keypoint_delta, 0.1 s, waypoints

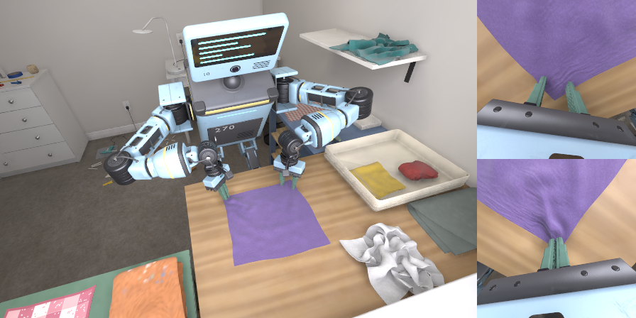R -113 710 651, 20 97 -12, -51 0 -86, 3. L 144 714 700, 0 100 -1, -85 1 52, 39. Base. Camera 1488, -5 63 78, 100 8 0

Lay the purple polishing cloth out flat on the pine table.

R498504512499500505494500497 L496504514505500500498500505 B500500500
